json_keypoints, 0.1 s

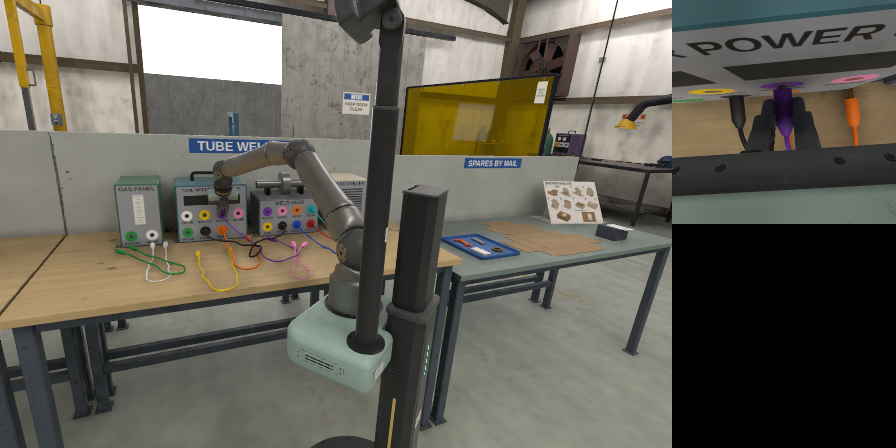R 758 -199 122, 37 -29 -88, -61 -80 0, 16. Base. Camera -348 832 530, 46 -84 -28, -87 -49 5
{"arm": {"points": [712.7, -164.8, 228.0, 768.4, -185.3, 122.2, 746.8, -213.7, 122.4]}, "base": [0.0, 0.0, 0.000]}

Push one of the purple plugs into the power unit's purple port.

{"arm": {"points": [718.9, -172.5, 226.0, 772.8, -200.9, 122.1, 760.6, -216.8, 122.1]}, "base": [-0.1, 0.1, 0.000]}
